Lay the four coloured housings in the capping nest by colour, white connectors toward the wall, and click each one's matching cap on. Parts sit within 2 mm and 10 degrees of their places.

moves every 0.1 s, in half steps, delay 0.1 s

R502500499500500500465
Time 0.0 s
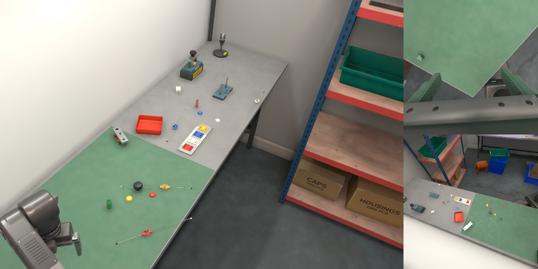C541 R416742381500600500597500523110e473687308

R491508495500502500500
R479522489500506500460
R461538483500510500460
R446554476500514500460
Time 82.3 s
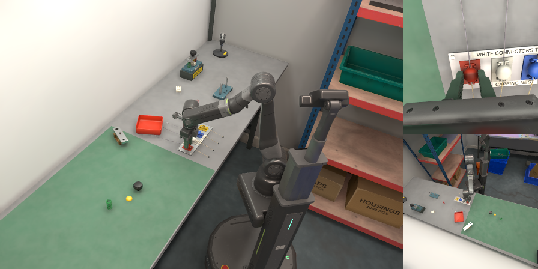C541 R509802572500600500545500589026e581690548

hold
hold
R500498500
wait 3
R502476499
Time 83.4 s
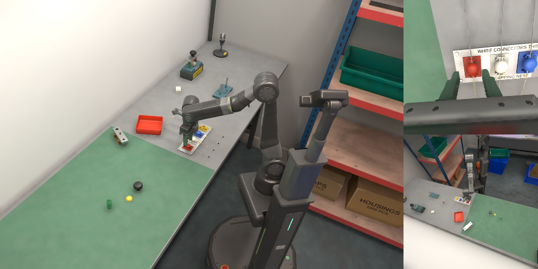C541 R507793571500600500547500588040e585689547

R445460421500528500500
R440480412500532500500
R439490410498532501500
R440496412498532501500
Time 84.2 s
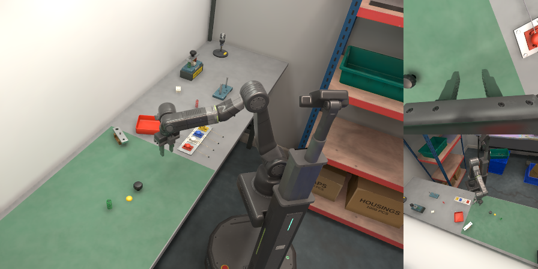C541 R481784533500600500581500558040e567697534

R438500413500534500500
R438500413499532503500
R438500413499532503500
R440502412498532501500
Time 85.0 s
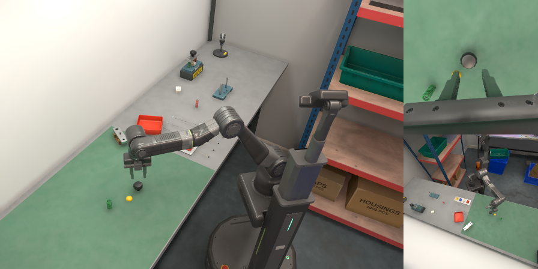C541 R455785497500600501599499517040e545716516

R471556458499512503500
R485552478
R495542493500502500500
R499522503
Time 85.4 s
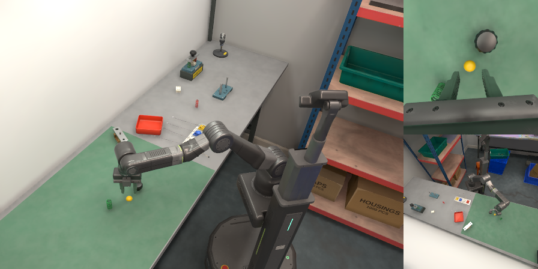C541 R448797486500600501600500506040e537728509

R501508502498500501500
hold
hold
R501498504
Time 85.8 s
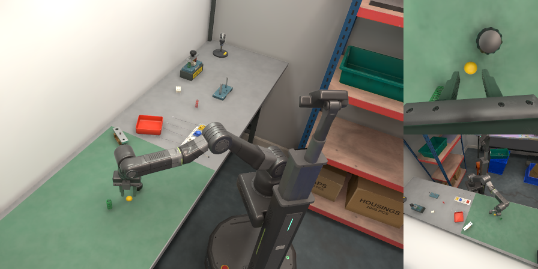C541 R447800486500600500600500505040e537728509

hold
R502498506
hold
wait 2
R501514504
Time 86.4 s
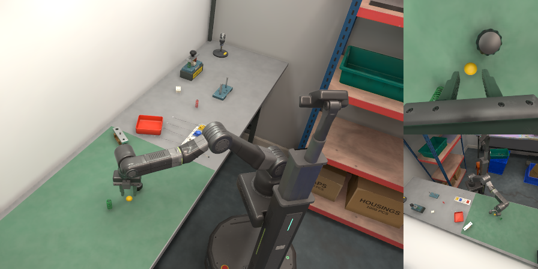C541 R447800487500600500600500505040e537728509

R501530504
R501534504
R501526502
R501514502
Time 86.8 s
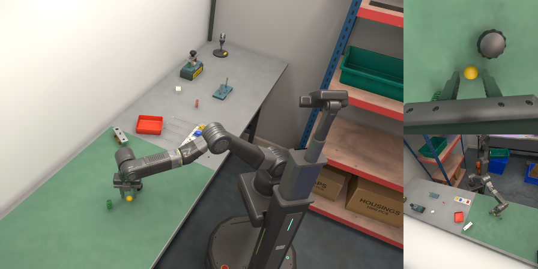C541 R447805487500600500600500505040e536729509

hold
R503498503
R503496503500500500460
hold
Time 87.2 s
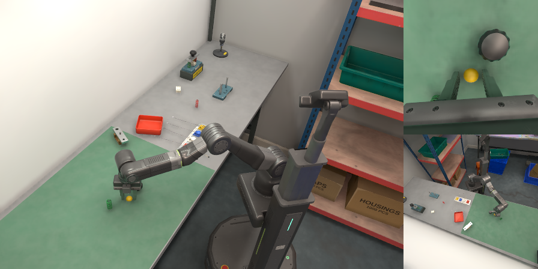C541 R447807487500600500600500505040e536730509

hold
hold
hold
hold
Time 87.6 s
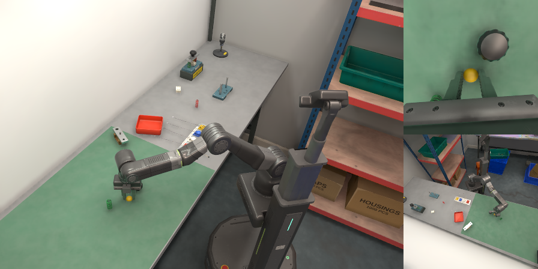C541 R447807487500600500600500505027e536730509

hold
hold
R501476502
R503448503
R509422512
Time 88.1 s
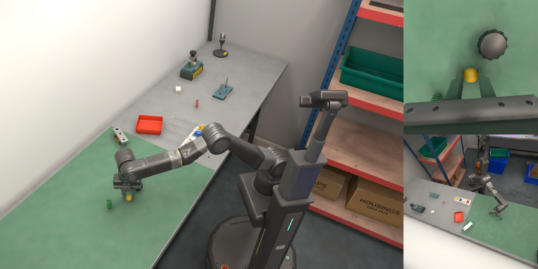C541 R447803487500600500600500505027e536729509

R517412528500498500500
R533420551500490500500
R548442573500482500500
R558466587500478500500
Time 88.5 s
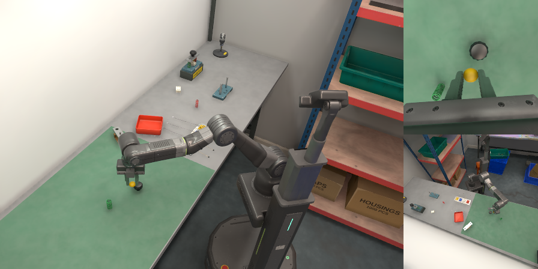C541 R452787494500600500599500510027e541721513

R560482593500478500500
R561492594500478500500
R562496594502478499500
R562498594502476499500
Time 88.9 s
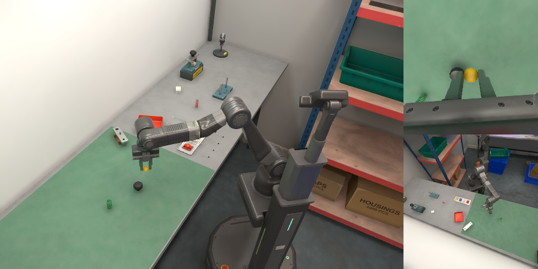C541 R466784516499600500596500528027e557704527

R562498594500476500500
R561498594500478500500
R560498593502478499500
R562498592501478497500
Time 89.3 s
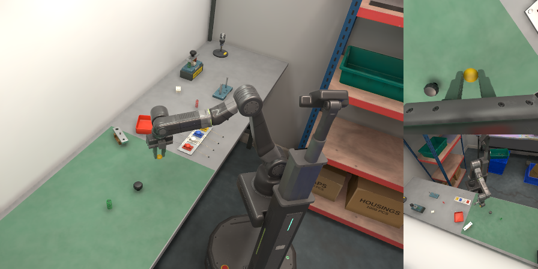C541 R477784534499600500590501543027e565698534

R562498592500478500500
R562498594500478500500
R562498594502478499500
R560500593502478499500
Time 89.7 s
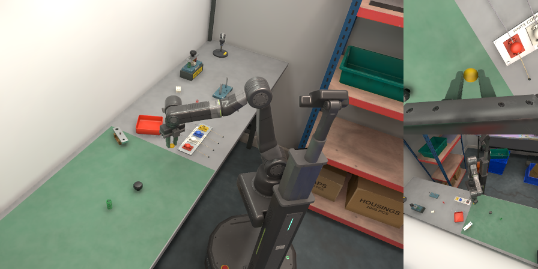C541 R492783556500600500581500559027e578692543

R560500593502478499500
R562498592500478500500
R562498592500478500500
R562500594502478499500
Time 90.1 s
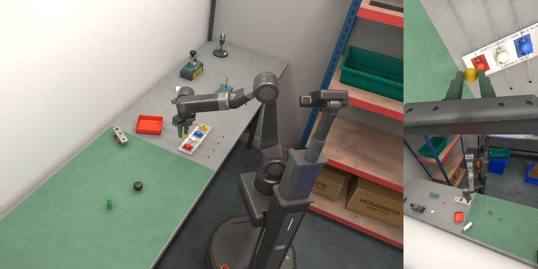C541 R503783573499600500572501570027e584689547

R562500592502478499500
R562500592502478499500
R562502592502478499500
R562512592502478499500
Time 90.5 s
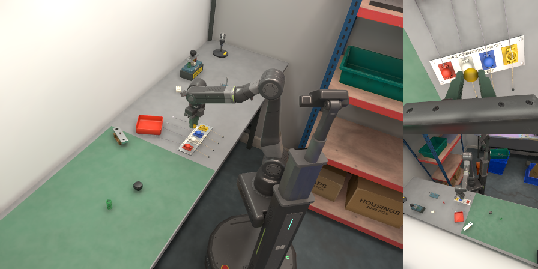C541 R518784595499600500557500582027e591688553

R558524587500478500500
R547540572500482500500
R536550554502488499500
R521548532502494499500
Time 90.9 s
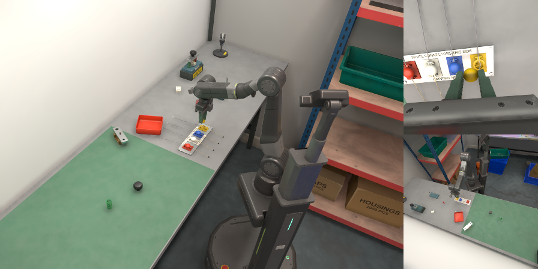C541 R528792611499600500546501589027e590689559

R511538513
R503522503
R502506499
hold
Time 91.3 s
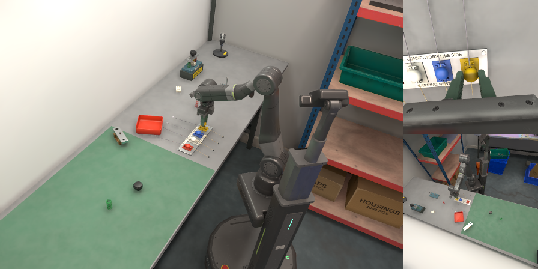C541 R529797613500600500545500589027e588690561

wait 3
R503500497
R502500495
hold
hold
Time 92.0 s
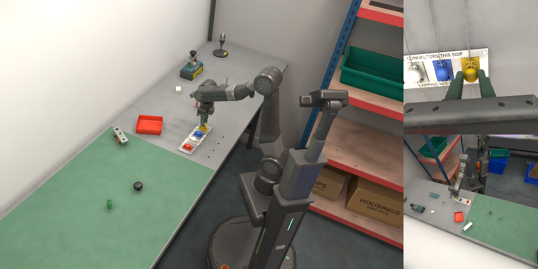C541 R529797612500600500546500589027e588690560

hold
R502510499
R502520499
R500522500
R501516502
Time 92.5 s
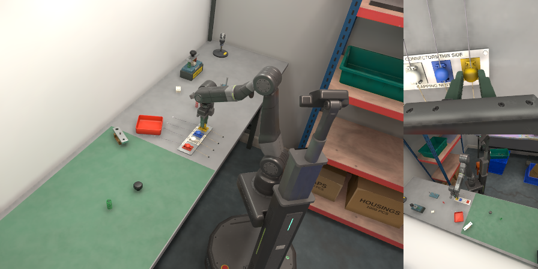C541 R529800612500600500546500589027e587690561

R502516499
R504518499
R504524499
R504530499
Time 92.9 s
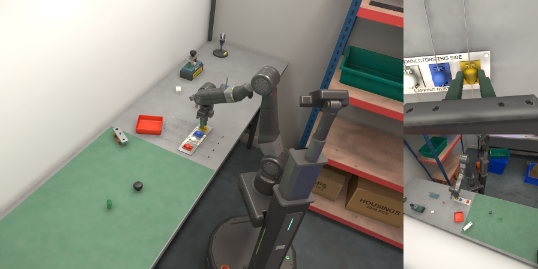C541 R529802613499600500545500589027e586690562

R502532499
R502530499
R502520499
R504508499
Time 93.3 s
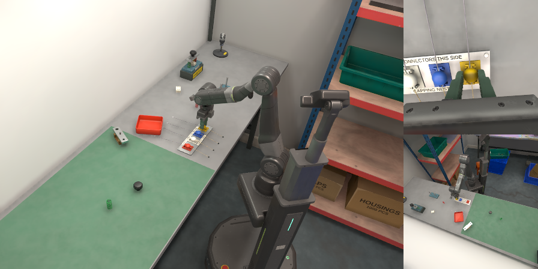C541 R529802613499600501545500589027e585690562

R504498499
R504488499
R502488499
hold
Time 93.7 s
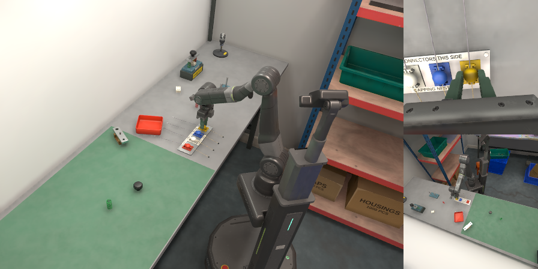C541 R529801612500600500546500589027e586690561

hold
R502504499
R502510499
R502508499
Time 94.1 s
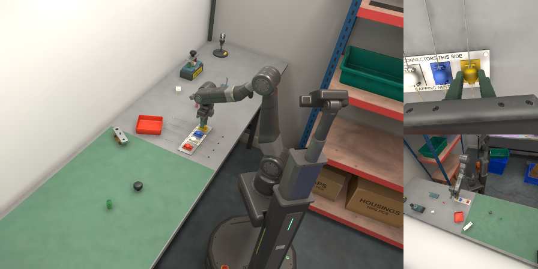C541 R529801612500600500546500589027e586690561

hold
hold
R502500499500500500513
hold
hold
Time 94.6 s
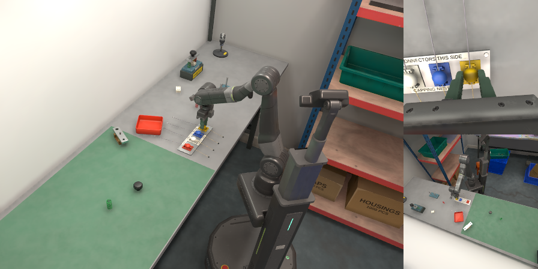C541 R529802612500600500546500589027e586690562

hold
hold
hold
R502482499
R502460499500500500508
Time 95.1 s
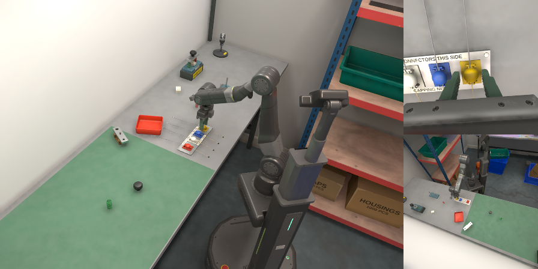C541 R529801612500600500546500589040e586690561

R502438499
R502426499500500500515
R502424499
R503432501500500500523
